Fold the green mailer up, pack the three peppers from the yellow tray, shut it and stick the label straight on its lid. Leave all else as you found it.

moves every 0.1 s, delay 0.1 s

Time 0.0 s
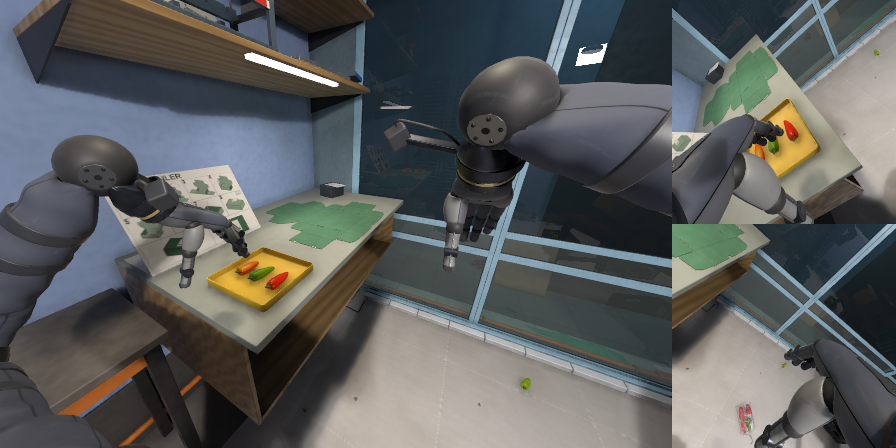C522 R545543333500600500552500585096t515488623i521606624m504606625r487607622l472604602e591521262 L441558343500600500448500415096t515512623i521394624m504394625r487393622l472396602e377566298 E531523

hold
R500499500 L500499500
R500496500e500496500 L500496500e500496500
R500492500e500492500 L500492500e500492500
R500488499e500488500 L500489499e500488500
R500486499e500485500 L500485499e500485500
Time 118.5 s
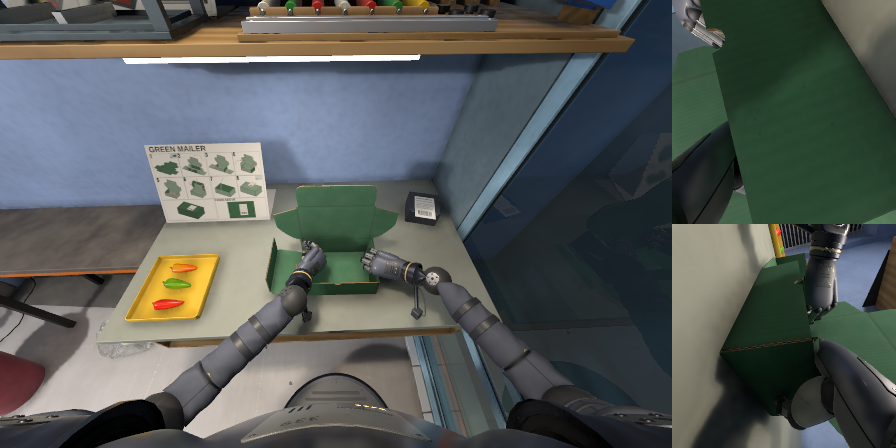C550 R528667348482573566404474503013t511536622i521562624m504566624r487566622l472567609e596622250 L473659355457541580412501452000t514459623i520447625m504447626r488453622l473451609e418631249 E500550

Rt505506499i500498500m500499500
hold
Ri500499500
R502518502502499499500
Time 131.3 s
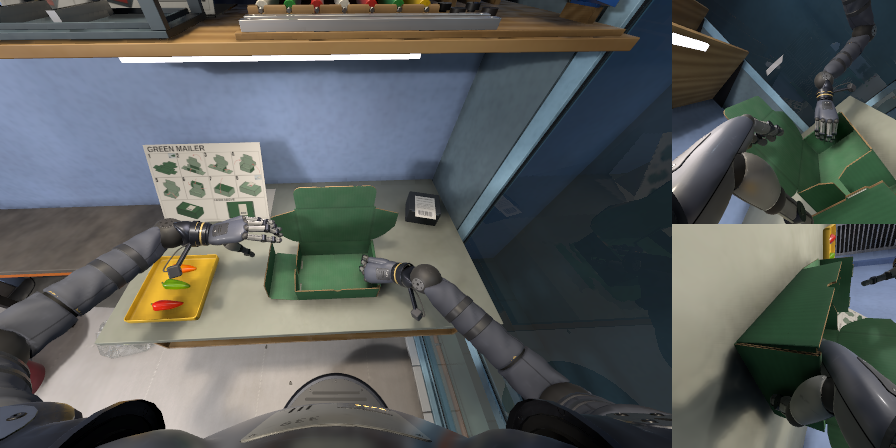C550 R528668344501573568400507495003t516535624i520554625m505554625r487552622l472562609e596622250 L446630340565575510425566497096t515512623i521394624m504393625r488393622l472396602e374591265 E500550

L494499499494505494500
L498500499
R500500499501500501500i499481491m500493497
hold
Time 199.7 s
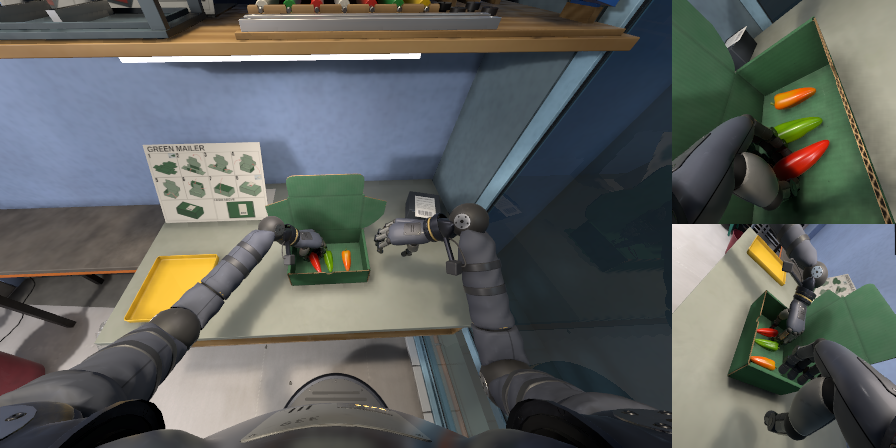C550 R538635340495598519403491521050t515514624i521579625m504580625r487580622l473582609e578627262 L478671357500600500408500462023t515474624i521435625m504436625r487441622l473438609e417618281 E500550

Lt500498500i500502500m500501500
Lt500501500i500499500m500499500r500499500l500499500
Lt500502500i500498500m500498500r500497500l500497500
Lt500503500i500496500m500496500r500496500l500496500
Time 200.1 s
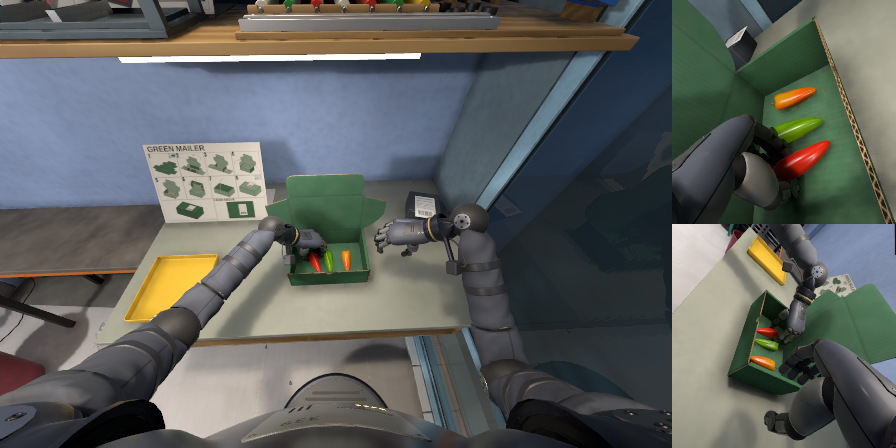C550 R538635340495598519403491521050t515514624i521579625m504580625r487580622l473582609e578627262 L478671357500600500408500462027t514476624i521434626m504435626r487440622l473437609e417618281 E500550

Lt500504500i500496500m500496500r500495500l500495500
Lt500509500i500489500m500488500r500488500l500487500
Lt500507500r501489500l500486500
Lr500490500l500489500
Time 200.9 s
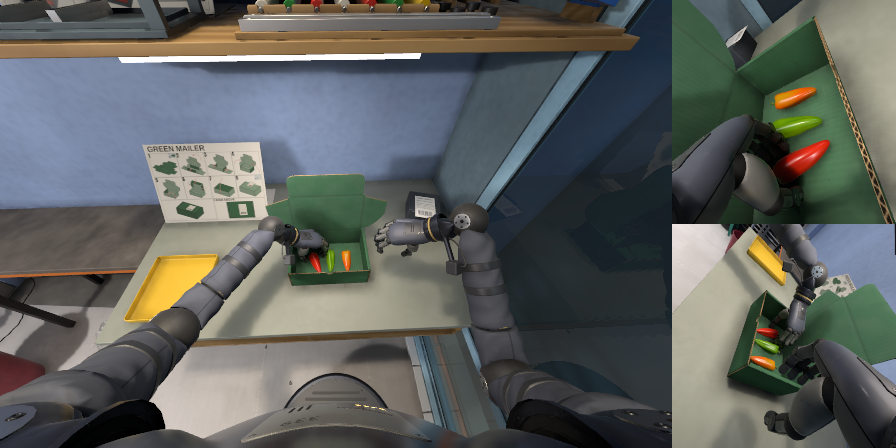C550 R538635340495598519403491521050t515514624i521579625m504580625r487580622l473582609e578627262 L478671357500600500408500462048t515485625i521422626m504422626r487421621l473420609e417618281 E500550

L500485500
L500471499t500496500i500504500m500504500r500504500l500504500
L498463494500497501500t500495499i500503499m500502499
L497461489499494500500t500497500i500503500m500503500
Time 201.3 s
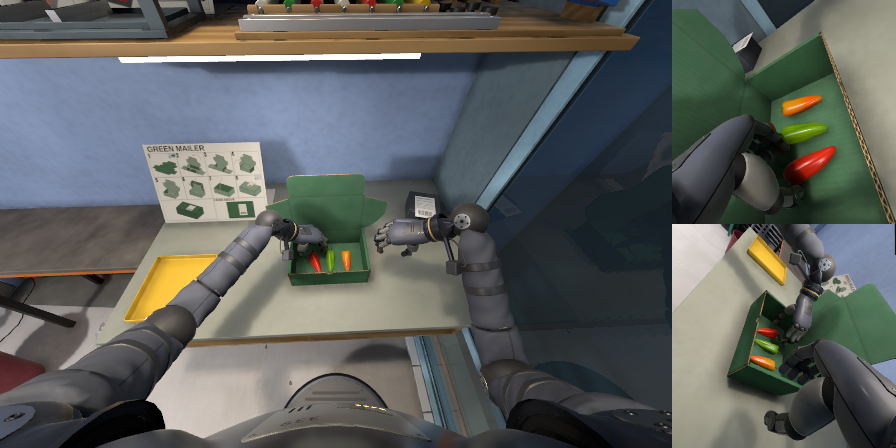C550 R538635340495598519403491521050t515514624i521579625m504580625r487580622l473582609e578627262 L478663357500600501408500461044t515483625i521424626m504424626r487423622l473422609e415617282 E500550

L496460487499492500500t500497500i500502500m500501500
L497460487500492500500t499500500i500501500r500501500
L497459487500492500500
L497462488499493500500t500501500i500499500
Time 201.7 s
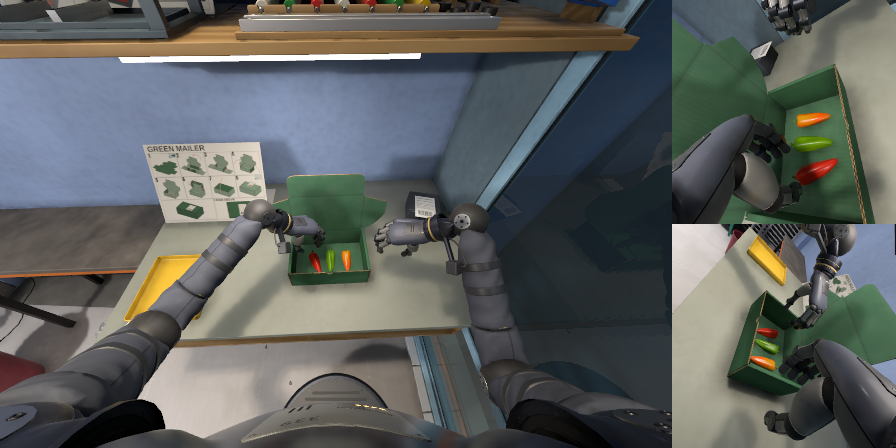C550 R538635340495598519403491521050t515514624i521579625m504580625r487580622l473582609e578627262 L476644351500600501414500449040t515481624i521426625m504425625r487425622l473423609e408616279 E500550

L498476493
L499492498500499500500
hold
hold
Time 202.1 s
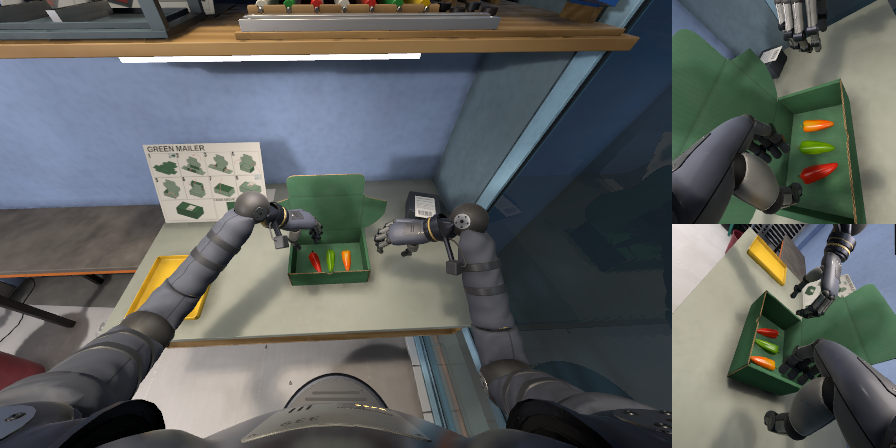C550 R538635340495598519403491521050t515514624i521579625m504580625r487580622l473582609e578627262 L476637349500600500416500446041t515481624i521426625m504425625r487425622l473423609e407615280 E500550

R501495504496506503500t500505500i500496500m500495500r500496500l500496500 L503487503501493499500t500497500i500503500m500503500r500503500l500503500
R501489508492512505500t500506500i500495500r500495500l500495500 L506473505502486499500t500496500i500502500m500501500
R502487510491515506500i500495500m500495500r500495500l500495500 L508467506503483498500t500497500i500503500m500503500e513500508
R502488510491515507500t500504500i500495500m500495500r500495500l500495500 L508467507503483498500t500497500
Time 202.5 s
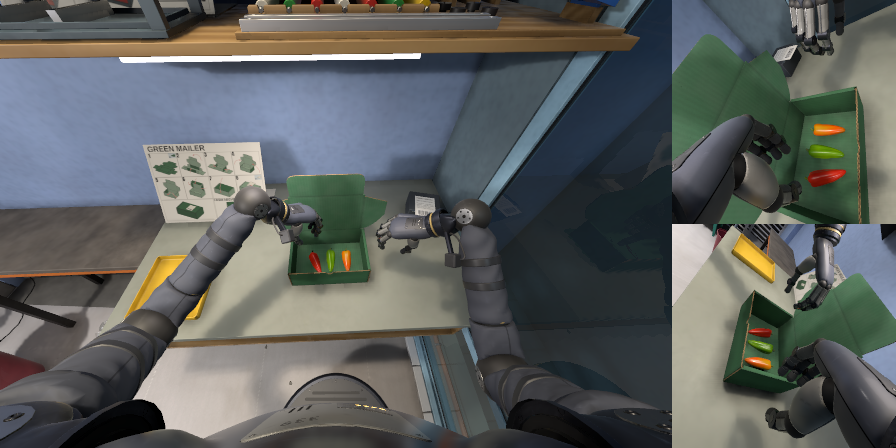C550 R538632342492599511407488536040t515519624i521575625m504575625r487575622l472577609e576627265 L478629351502600503426503433035t515478624i521428625m504427625r487428622l473426609e410615282 E500550

R502488510491515507500i500498500m500499500 L508467507503484498500t500501500i501500500m500501500
R502487510491515506500t501511498i499495499m500497499l500498500 L508467506503484499500t500501500i501500500
R501487510491514506500t500503500i500498500 L508468506503483499500t500501500
R502488510491514506500t501508498i500495499m500496499e498496510 L508467506503483498500
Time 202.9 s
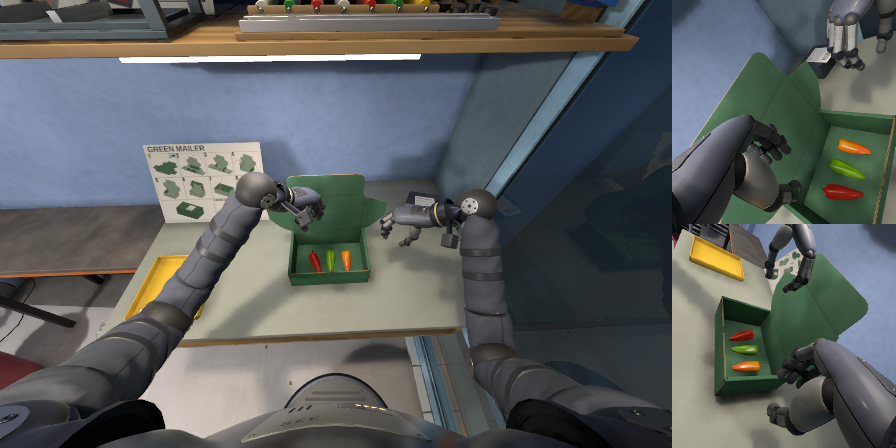C550 R539626346483599500419486557029t515527624i521570625m504571625r487572622l472574609e573626270 L481614354503600508445508417035t515478624i522428625m504428625r487428622l473426609e416613287 E500550

R502488509491515506500t500496501i500501501m500500501e505495508 L508467506503484498500i499500500
R503488509491515506500m500501501e503496508 L508468507503484498500
R502487509492515507500 L508468506503483499500
R502488509492515507500i500501500 L508468507503483499500e511478525
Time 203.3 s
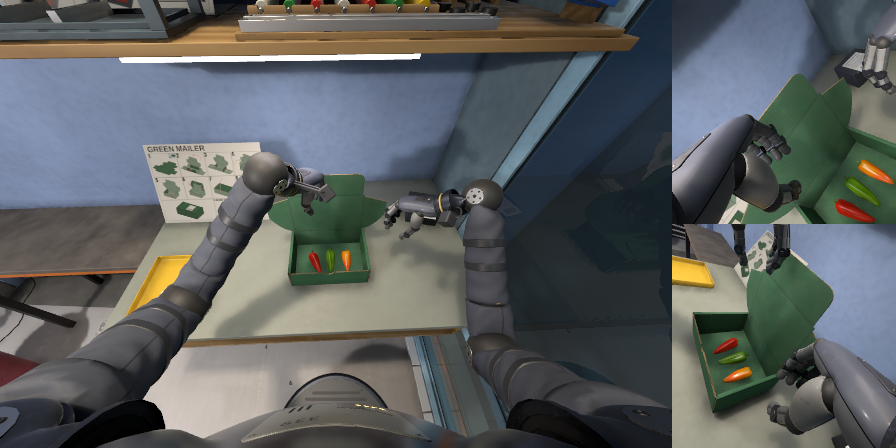C550 R539621350472596492435487575032t515523624i521571626m504571625r487571622l472574609e572624273 L484600357503599513467514407035t515478624i521428625m504428625r487428622l473426609e425609295 E500550

R502488510491514506500e501495509 L507469510502484498500e502469528
R501488511491514506500e508493508 L506473517502484499500e500464528
R502489512492515507500e504494508 L507482528501484499500e505465525
R503490512492515507500 L507492538500485500500e505466522
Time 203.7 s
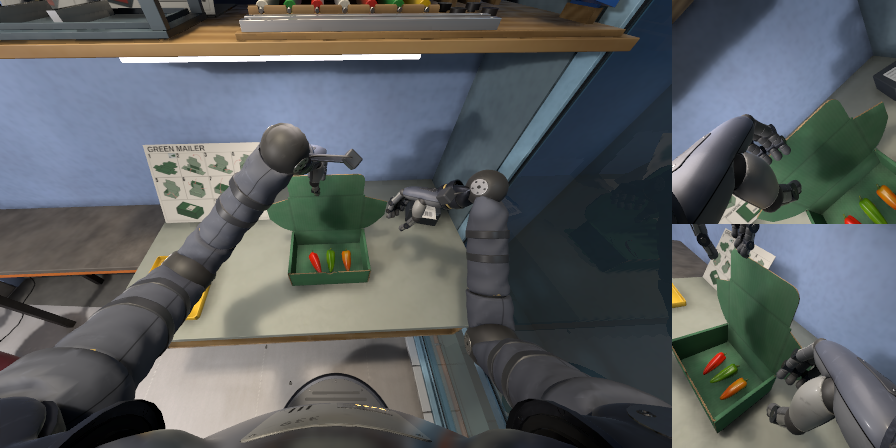C550 R540616354461591487454493589033t515523625i521571626m504571625r487571622l472574609e574622277 L488589365501599517491517402035t515478624i521428625m504428625r487428622l473426609e426595307 E500550

R503491514492514508500 L505510535500488500500e499475514
R502492518492514509500e500495509 L502524525500492500500e497490505
R501495522494514510500e505495508 L500526513500496499500e497503498
R502497526495514510500 L500519503
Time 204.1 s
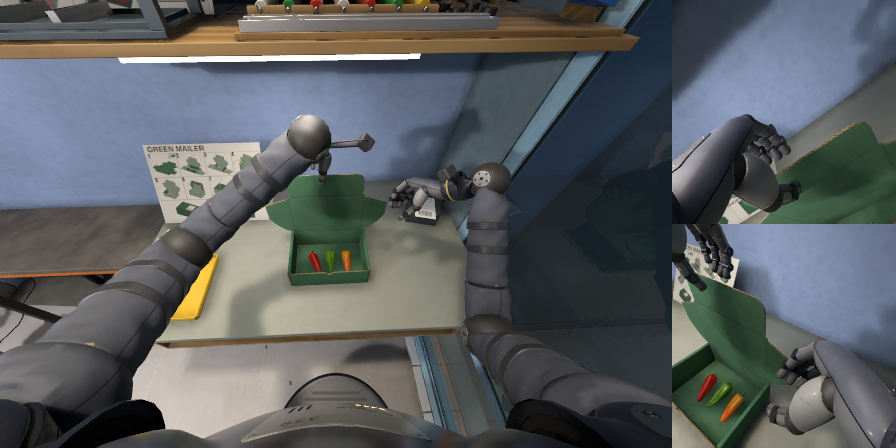C550 R540612362446583487474498597033t515523625i521571626m504571625r487571622l472574609e573620281 L489596376499599516504516401035t515478624i521428625m504428625r487428622l473426609e426589310 E500550

R503501530496514511500e495495508 L500515499500500500500
R499505532498513512500e498496506 L500514499
R489515527499510510500e498500500 L500509500
R480523519499507507500e497504496
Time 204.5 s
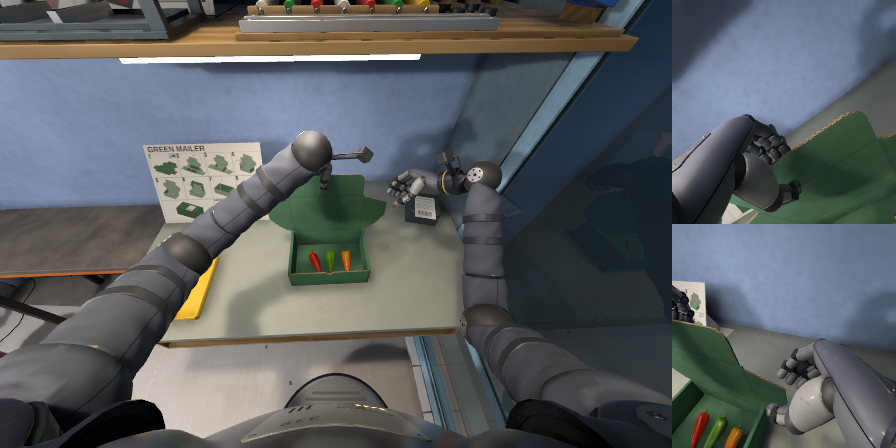C550 R538615375432573494492500600033t515523625i521571626m504571625r487571622l472574609e572618283 L489602376499599516504516401035t515478624i521428625m504428625r487428622l473426609e425592308 E500550

R479521509500504504500e496505494
R485515501e496505494
R489511498e498504495
R491510499e500503496
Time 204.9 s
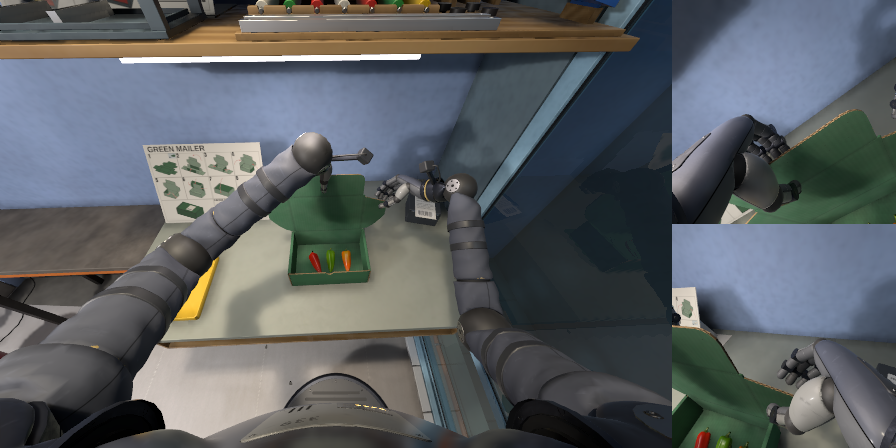C550 R531622377429571497496500600033t515523625i521571626m504571625r487571622l472574609e571620281 L489602376499599516504516401035t515478624i521428625m504428625r487428622l473426609e426592309 E500550

R494506500e501501498
hold
hold
R500500499
hold
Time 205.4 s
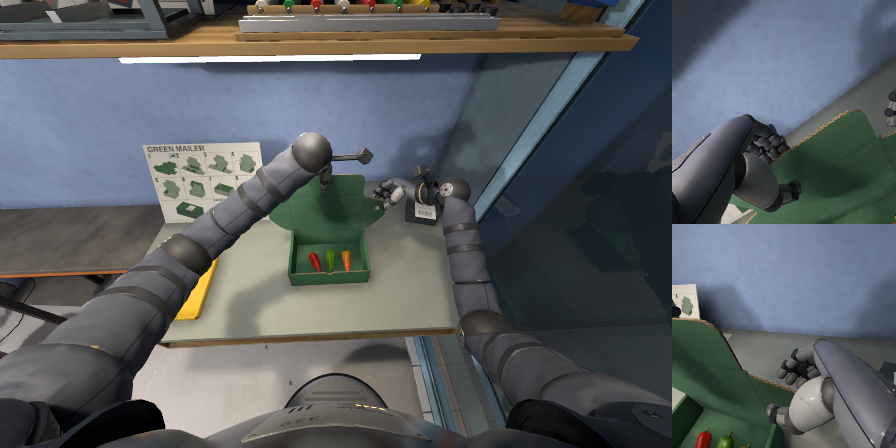C550 R530623377429571497496500600033t515523625i521571626m504571625r487571622l472574609e571620281 L489602376499599516504516401035t515478624i521428625m504428625r487428622l473426609e426592308 E500550

hold
Rt500506500i500494500m500495500r500495500l500495500 Lt500495500i500505500m500505500r500505500l500505500
hold
Ri500494500m500494500r500494500l500495500 Li500505500m500505500r500505500l500505500
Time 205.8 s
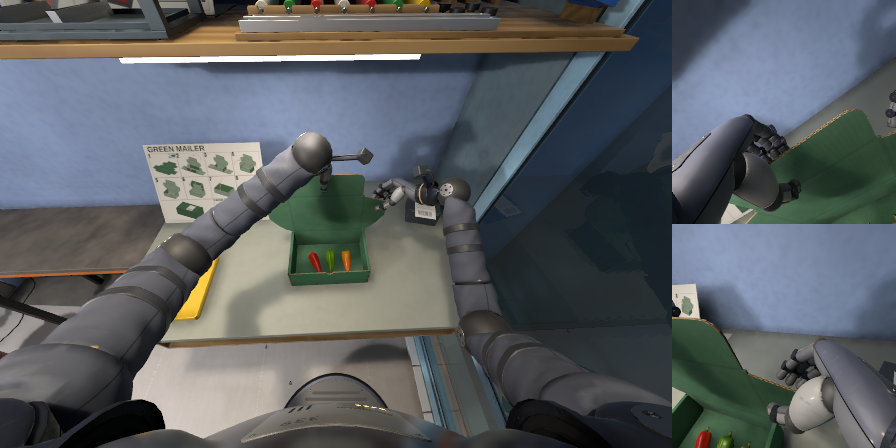C550 R530623377429571497496500600025t515527625i521567626m504567626r487568622l472570609e571620280 L489602376499599516504516401028t515475624i521432625m504432625r487432622l473430609e426592308 E500550

Rt500505500i500494500m500494500r500494500l500495500 Lt500496500i500505500m500505500r500505500l500505500
Rt500504500i500494500m500494500r500494500l500495500 Lt500496500i500505500m500505500r500505500l500505500
Rt500504500i500494500m500494500r500494500l500495500 Lt500496500i500505500m500505500r500505500l500505500
Rt500505500i500494500m500494500r500494500l500495500 Lt500496500i500505500m500505500r500505500l500505500
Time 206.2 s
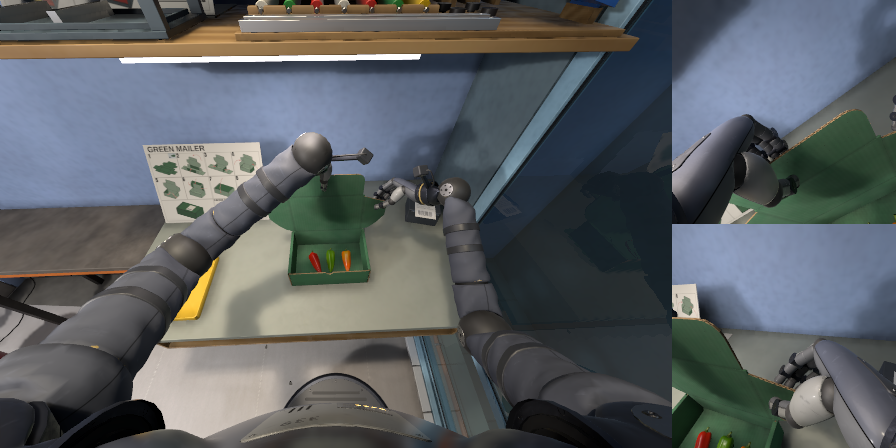C550 R530623377429571497496500600013t516532625i521560626m504560626r487560622l472564609e571620281 L489602376499599516504516401017t515470624i521438625m504438626r487438622l473436609e426592308 E500550

Rt499505500i500494500m500494500r500494500l500495500 Lt500496500i500505500m500505500r500505500l500505500
Rt499505500i500493500m500494500r500494500l500494500 Lt500496500i500505500m500506500r500506500l500505500
Rt500505500m500494500r500494500l500494500 Lt500496500i500505500m500506500r500506500l500505500
Rt500505500i500496499l501494500 Lt500496500i500506500m500506500r500506500l500505500
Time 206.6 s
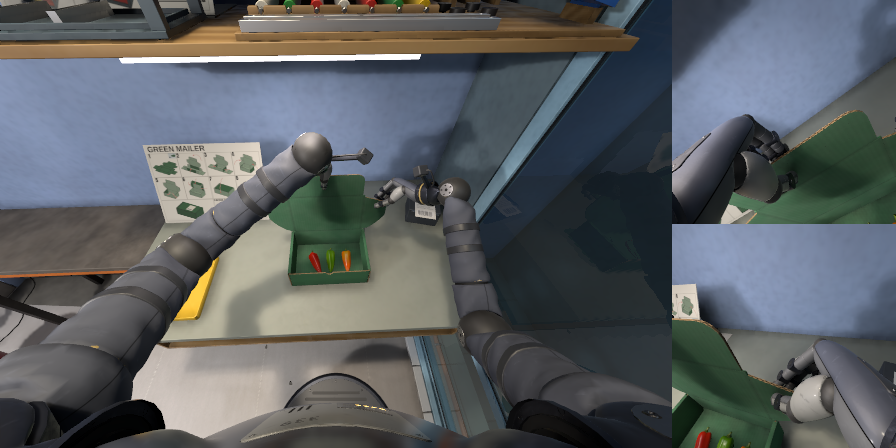C550 R530623377429571497496500600001t515537625i521553626m504553626r487553622l472557609e571620281 L489602376499599516504516401006t515466624i521444626m504445626r487445622l473442609e426592308 E500550

Rt501505498i500495498m500498499r500494499l501492500 Lt500495500i500506500m500505500l500505500
Rt502514494i499491496m500497497 Lt500495500
Rt502522490i499487495m500495496r501496498 Lt500495498i500503498m500502498r500506499l500506500
Rt503524490r501496498 Lt501486495i500506497m500503498r500503499l500503500
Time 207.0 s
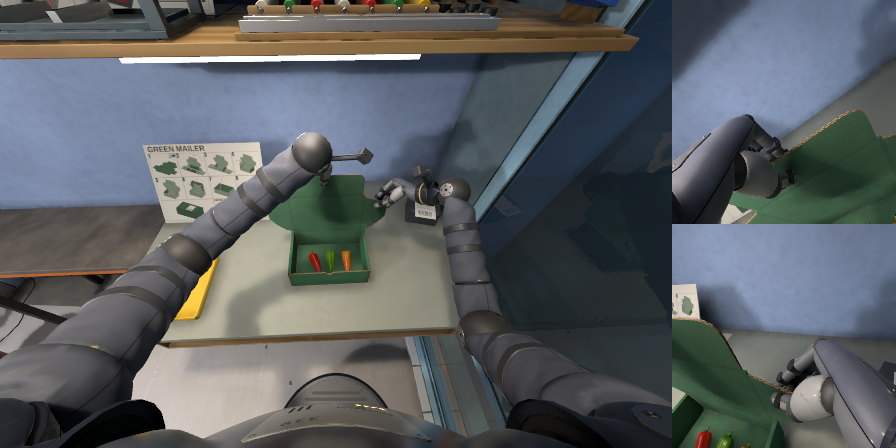C550 R530623377429571497496500600000t515538624i521551626m504551625r487550622l473549609e571620281 L489602376499599516504516401000t515464625i521449626m504449626r487449622l472447610e426592308 E500550

Ri498487495 Lt502478491i499510495m500505497r501504498l501502499
Rt502523490m501496498 L500500497504500500500t502476490r501504498l501502499
L500501492511500500500i499510496m500506497r501504498
L500502488516499500500l501502499
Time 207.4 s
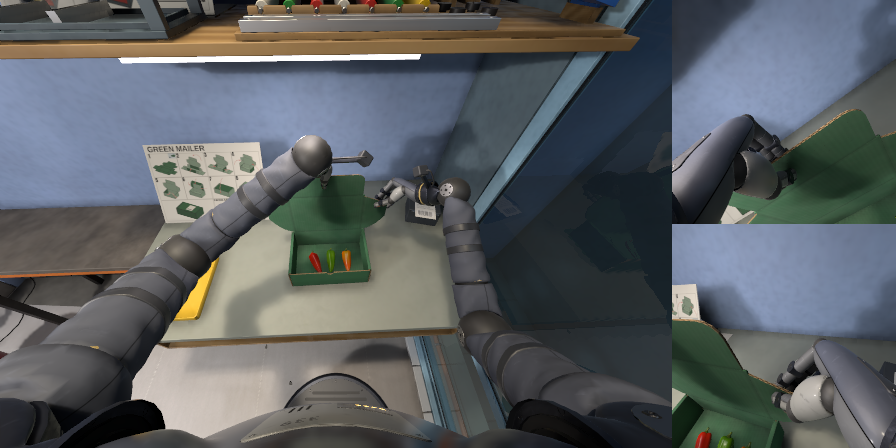C550 R530623377429571497496500600000t515538624i520551626m504551625r486550622l473549609e571620280 L489602374499597523503523403000t515462624i520449625m504449625r487450622l472448610e424594307 E500550

L500503486517499501500i500511496
L500505487517499501500
L500507488517500500500i499511495r501503499
L500508488517500500500
